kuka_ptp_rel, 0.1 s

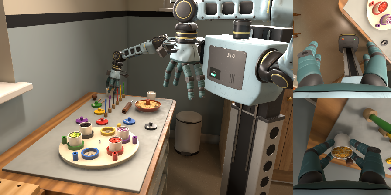R joints 78 90 -109 42 -53 59 38, 313 -761 54, 27 -3 -96, 10 99 0, 34, tips 19 -25 130, 19 25 131, -19 27 131, -19 -27 131. L joints 142 38 -119 106 -50 87 -33, 411 139 335, 0 0 -100, 0 -100 0, 112, tips 19 66 131, 19 -66 131, -19 -66 131, -19 66 131. Torso joints 669. Base. Camera 854 746 561, -44 -83 -33, -89 46 2

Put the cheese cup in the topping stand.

R: PTP_REL {A1 0.06, A2 0.13, A3 0.09, A4 0.25, A5 -0.23, A6 -0.03, A7 0.17}
R: GRIP(18.7)
